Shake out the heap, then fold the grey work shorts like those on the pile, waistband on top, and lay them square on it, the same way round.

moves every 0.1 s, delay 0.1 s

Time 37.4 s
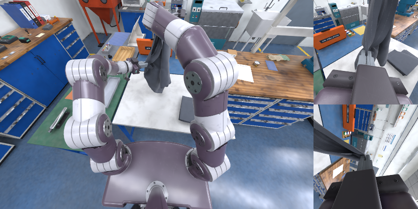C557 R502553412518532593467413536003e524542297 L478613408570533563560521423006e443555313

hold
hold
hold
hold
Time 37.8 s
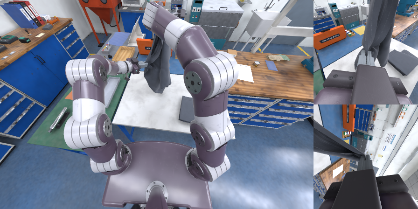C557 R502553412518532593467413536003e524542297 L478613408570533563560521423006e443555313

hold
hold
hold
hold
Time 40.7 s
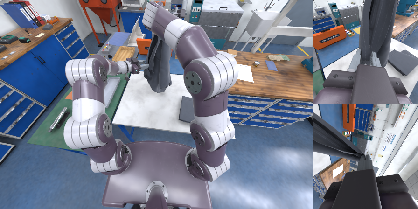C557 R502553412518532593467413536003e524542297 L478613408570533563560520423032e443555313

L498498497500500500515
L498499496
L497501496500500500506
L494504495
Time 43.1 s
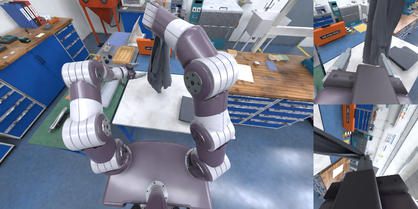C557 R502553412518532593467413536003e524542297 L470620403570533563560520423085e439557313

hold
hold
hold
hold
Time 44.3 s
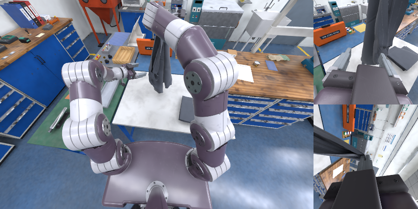C557 R502553412518532593467413536003e524542297 L470620403570533563560520423085e439557313

hold
hold
hold
hold
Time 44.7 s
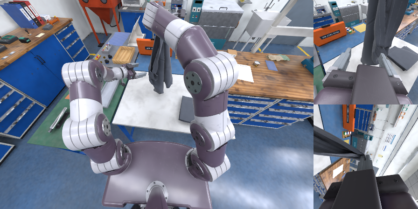C557 R502553412518532593467413536003e524542297 L470620403570533563560520423085e439557313

hold
hold
hold
hold
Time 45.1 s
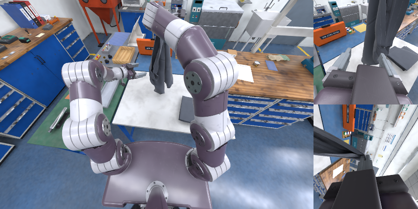C557 R502553412518532593467413536003e524542297 L470620403570533563560520423085e439557313

hold
hold
hold
hold
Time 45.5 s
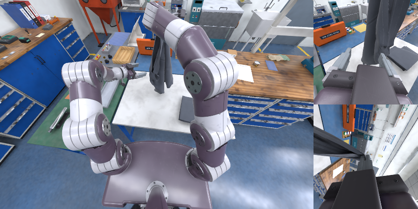C557 R502553412518532593467413536003e524542297 L470620403570533563560520423085e439557313

hold
hold
hold
hold
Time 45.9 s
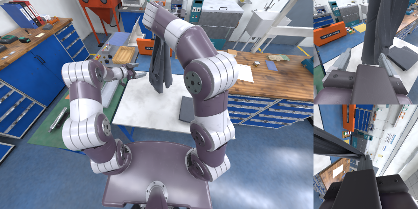C557 R502553412518532593467413536003e524542297 L470620403570533563560520423085e439557313

hold
hold
hold
hold
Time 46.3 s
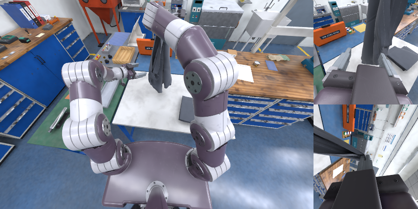C557 R502553412518532593467413536003e524542297 L470620403570533563560520423085e439557313

hold
hold
hold
hold
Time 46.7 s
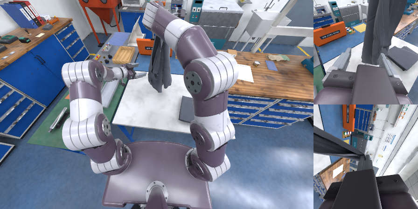C557 R502553412518532593467413536003e524542297 L470620403570533563560520423085e439557313

hold
hold
hold
hold
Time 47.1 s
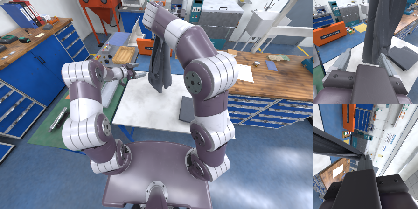C557 R502553412518532593467413536003e524542297 L470620403570533563560520423085e439557313

hold
hold
hold
hold
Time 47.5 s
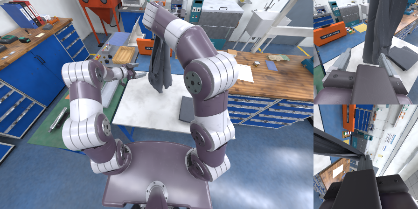C557 R502553412518532593467413536003e524542297 L470620403570533563560520423085e439557313

hold
hold
hold
hold
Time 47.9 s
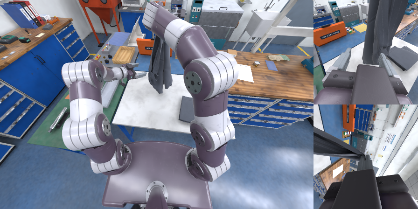C557 R502553412518532593467413536003e524542297 L470620403570533563560520423085e439557313

hold
hold
hold
hold
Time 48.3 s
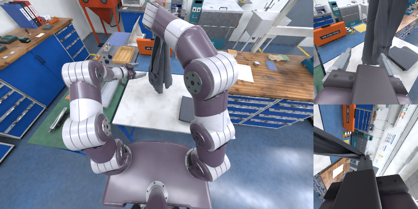C557 R502553412518532593467413536003e524542297 L470620403570533563560520423085e439557313

hold
hold
hold
hold
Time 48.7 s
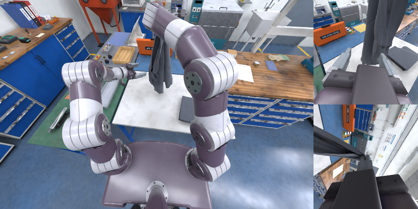C557 R502553412518532593467413536003e524542297 L470620403570533563560520423085e439557313

hold
hold
hold
hold
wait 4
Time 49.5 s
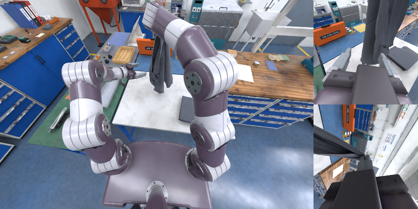C557 R502553412518532593467413536003e524542297 L470620403570533563560520423085e439557313

hold
hold
hold
hold
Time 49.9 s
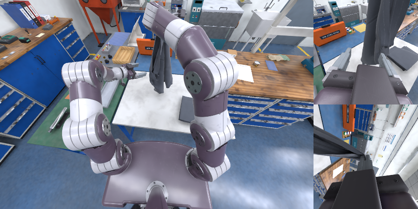C557 R502553412518532593467413536003e524542297 L470620403570533563560520423085e439557313

hold
hold
hold
hold
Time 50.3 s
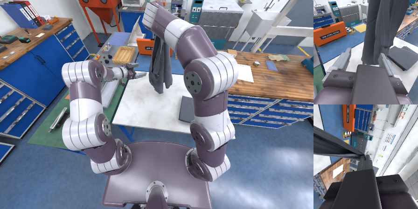C557 R502553412518532593467413536003e524542297 L470620403570533563560520423085e439557313

hold
hold
hold
hold
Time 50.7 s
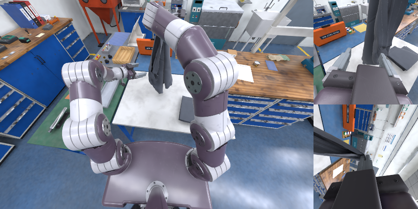C557 R502553412518532593467413536003e524542297 L470620403570533563560520423085e439557313

hold
hold
hold
hold
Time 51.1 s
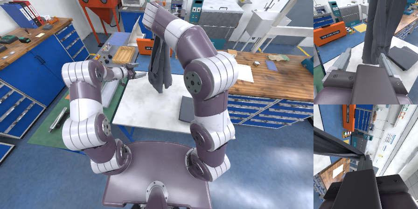C557 R502553412518532593467413536003e524542297 L470620403570533563560520423085e439557313

hold
hold
hold
hold
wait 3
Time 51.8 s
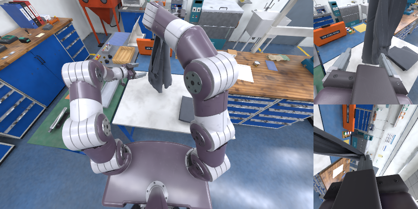C557 R502553412518532593467413536003e524542297 L470620403570533563560520423085e439557313

hold
hold
hold
hold
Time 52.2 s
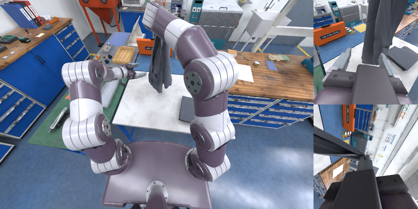C557 R502553412518532593467413536003e524542297 L470620403570533563560520423085e439557313

hold
hold
hold
hold
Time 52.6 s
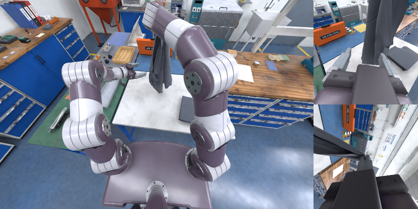C557 R502553412518532593467413536003e524542297 L470620403570533563560520423085e439557313

hold
hold
hold
hold
